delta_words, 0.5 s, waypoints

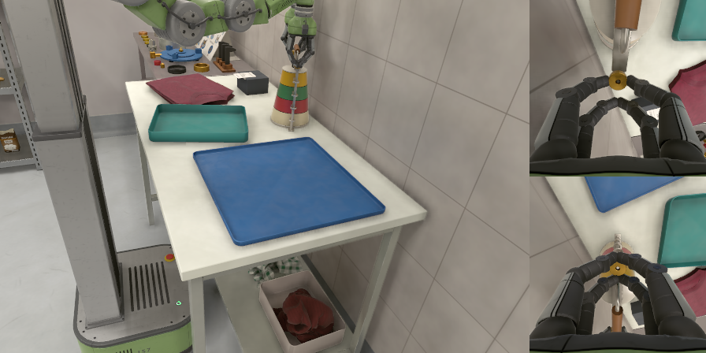R 137 347 1289, 0 100 0, -100 0 -5, 0, tips 19 -6 146, 18 4 146, -18 6 147, -18 -4 146. L 135 352 1491, 0 100 0, -100 0 -6, 18, tips 20 17 145, 18 -17 145, -18 -4 145, -18 5 146. Base. Camera 602, 3 53 84, 100 -6 0

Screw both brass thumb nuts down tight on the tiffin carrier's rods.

R left 1 down 3 near 1 tipaway 0t500516492i500478488m500476486r500523487 L right 4 up 2 near 2 cw 9 close 15t499470484i500541473m500543465r500457465 B500500500
